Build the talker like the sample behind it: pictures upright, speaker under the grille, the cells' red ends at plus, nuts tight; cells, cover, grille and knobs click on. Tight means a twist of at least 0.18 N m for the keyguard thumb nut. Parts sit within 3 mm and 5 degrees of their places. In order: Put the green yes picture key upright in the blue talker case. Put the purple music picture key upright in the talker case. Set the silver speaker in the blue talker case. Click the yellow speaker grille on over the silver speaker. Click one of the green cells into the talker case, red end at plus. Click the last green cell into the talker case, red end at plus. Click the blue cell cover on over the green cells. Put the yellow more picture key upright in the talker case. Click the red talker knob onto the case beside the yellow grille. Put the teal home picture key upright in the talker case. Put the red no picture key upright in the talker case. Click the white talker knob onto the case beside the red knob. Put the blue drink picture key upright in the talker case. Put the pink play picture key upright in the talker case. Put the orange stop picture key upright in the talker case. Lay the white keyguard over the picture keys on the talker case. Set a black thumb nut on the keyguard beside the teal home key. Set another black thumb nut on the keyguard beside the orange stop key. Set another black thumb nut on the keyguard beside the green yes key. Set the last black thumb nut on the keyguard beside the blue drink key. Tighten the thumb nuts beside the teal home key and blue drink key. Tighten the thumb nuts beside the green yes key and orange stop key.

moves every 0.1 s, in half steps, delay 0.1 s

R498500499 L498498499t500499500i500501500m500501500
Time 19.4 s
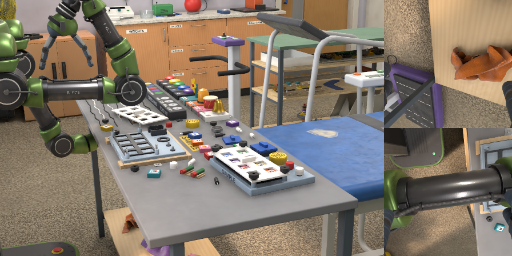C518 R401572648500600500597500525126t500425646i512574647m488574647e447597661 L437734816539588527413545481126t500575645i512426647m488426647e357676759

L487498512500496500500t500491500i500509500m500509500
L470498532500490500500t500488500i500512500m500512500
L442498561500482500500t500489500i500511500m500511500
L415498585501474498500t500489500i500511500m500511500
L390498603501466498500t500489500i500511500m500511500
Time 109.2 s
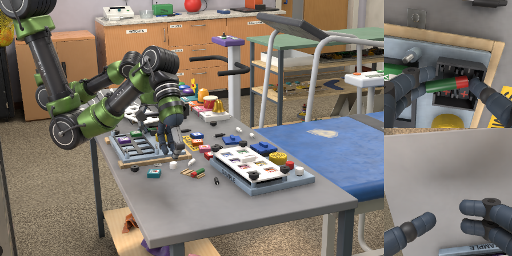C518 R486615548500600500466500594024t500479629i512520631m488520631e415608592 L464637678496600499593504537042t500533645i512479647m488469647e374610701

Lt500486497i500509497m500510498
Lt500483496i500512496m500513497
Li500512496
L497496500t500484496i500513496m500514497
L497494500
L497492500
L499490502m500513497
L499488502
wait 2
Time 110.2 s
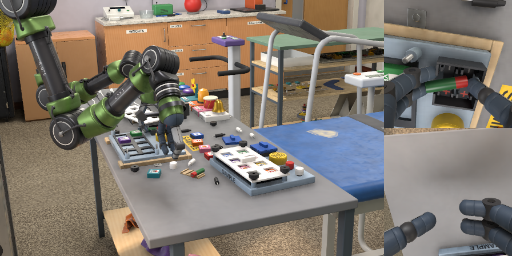C518 R486615548500600500466500594024t500479629i512520631m488520631e415608592 L464636678496600499593504537039t500530645i512479646m488470646e374610701

hold
hold
Lt500494502i500491501m500505502
hold
Li500491501
Li500491500
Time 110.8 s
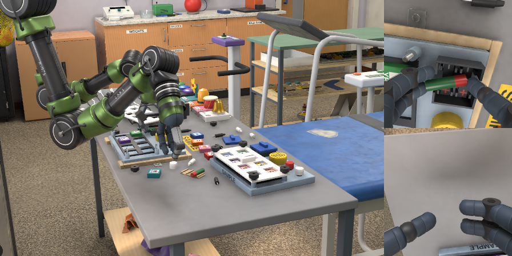C518 R486615548500600500466500594024t500479629i512520631m488520631e415608592 L464635678496600499593504537041t500530647i512474647m488469649e374610701

Lt500495501i500492500m500507500
Lt500494501i500492500
Li500493499
hold
hold
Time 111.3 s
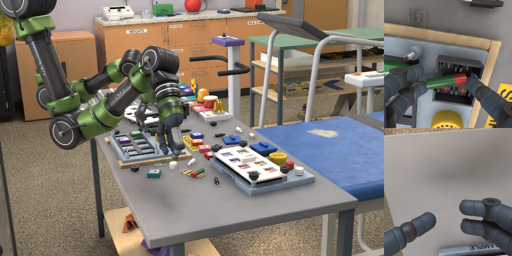C518 R486615548500600500466500594024t500479629i512520631m488520631e415608592 L464635678497600499593504537047t500530649i512463647m488469650e374610701

L496496502
L496490502
L496484502
L499476502
L510466506498502499500
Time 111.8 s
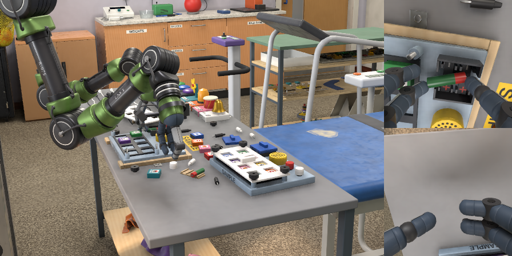C518 R486615548500600500466500594024t500479629i512520631m488520631e415608592 L464634679496600499593504537047t500529649i512460646m488470650e375610701

L532462515500504497500t500497500
L575470533501508498500m500502500
L611484549501514498500i500499500
L638494561501518498500
L648498565501522496500
